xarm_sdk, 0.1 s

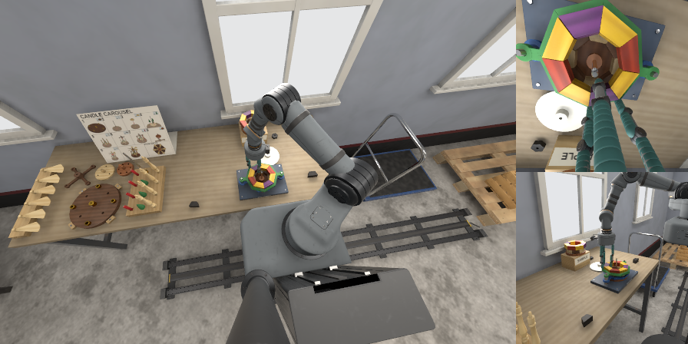R 476 97 90, -1 0 -100, -80 61 0, 49. Base. Camera 3 159 937, 46 -7 -89, -16 -99 0
arm.set_servo_cartesian([476.5, 97.5, 90.4, 179.8, -0.3, -127.3])
arm.set_gripper_position(328)
base.move(0.0, 0.0, 0.0)

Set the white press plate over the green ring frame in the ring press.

arm.set_servo_cartesian([476.5, 97.5, 91.5, 179.8, -0.2, -127.2])
arm.set_gripper_position(338)
